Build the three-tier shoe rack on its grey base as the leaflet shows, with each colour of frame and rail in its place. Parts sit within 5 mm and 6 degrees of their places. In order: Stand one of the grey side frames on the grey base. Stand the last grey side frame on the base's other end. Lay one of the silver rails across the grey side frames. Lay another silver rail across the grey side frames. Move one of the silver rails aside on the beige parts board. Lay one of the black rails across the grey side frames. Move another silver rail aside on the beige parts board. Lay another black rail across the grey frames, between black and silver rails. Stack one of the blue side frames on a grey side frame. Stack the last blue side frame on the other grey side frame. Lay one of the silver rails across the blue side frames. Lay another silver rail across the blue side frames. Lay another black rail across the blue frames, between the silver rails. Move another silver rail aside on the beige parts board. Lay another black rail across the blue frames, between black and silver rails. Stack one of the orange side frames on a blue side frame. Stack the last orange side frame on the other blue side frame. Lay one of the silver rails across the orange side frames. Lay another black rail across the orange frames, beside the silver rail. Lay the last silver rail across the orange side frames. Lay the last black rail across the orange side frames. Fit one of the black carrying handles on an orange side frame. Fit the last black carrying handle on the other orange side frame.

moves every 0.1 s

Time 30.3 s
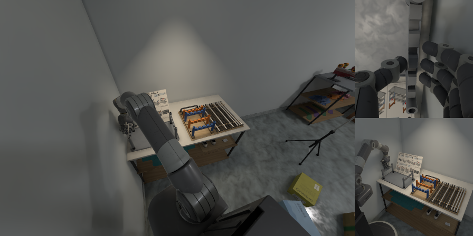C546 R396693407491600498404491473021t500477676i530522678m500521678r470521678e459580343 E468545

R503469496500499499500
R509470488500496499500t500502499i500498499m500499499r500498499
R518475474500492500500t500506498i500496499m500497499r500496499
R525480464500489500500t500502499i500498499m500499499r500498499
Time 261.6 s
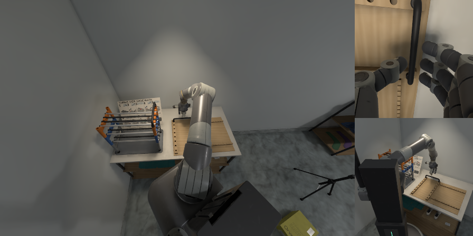C551 R511731452498600509489491599020t500477676i530521678m500520678r470521678e530600370 E465550

R504512505501505500500
R501504501
hold
hold
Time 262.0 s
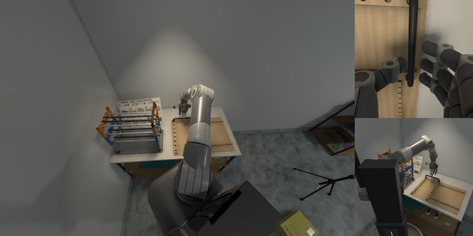C551 R512733453498600509491491599020t500477676i530521678m500520678r470521678e530603371 E465550

R500507500
R500515500
R499519500
R499518500
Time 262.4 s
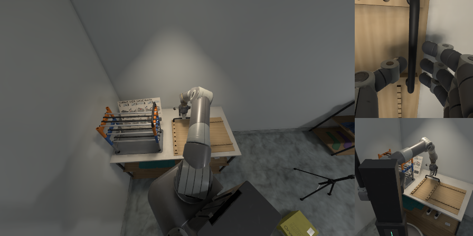C551 R512740453499600509491491599020t500477676i530521678m500520678r470521678e529607372 E465550

R500517500
R500515500t500504500i500496500m500496500r500496500
R499509500i500495500m500495500r500495500
R499504500t500504500m500495500r500495500
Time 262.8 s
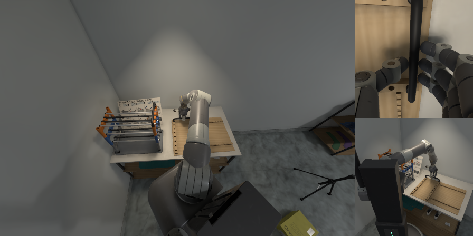C551 R511745453499600509491491599015t500479676i530518678m500517678r470518678e529612372 E465550

R500501500t500505500i500495500m500495500r500495500
Rt500499500i500495500m500499500r500495500
Rt500502499i500499499m500498499r500499499
Rt500508497i500497498m500496498r500497498
R500499499t500514494i500496497m500494497r500495497
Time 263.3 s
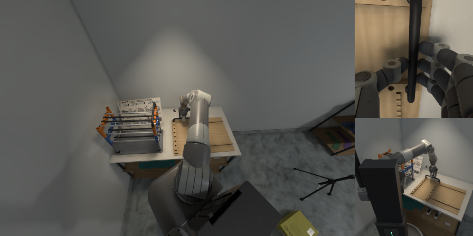C551 R512745453499600509491491599012t500480676i530516678m500516678r470516678e529612373 E465550

R500489500t500515494i500494498m500493498r500493498e503491498
R500476500r500493498e506482497
R498465499500498500500t500513495m500493498
R497459498500496500500i500493498
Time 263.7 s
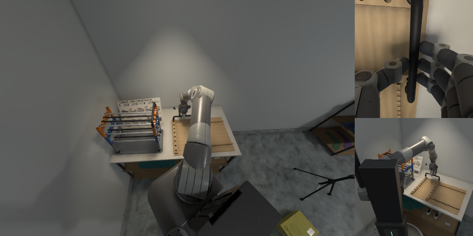C551 R511736453498600510490490599011t500482675i530516678m500516678r470516678e530605371 E465550

R492454496500491500500
R488450494499487500500
R486448492499485500500
R485448492499483500500
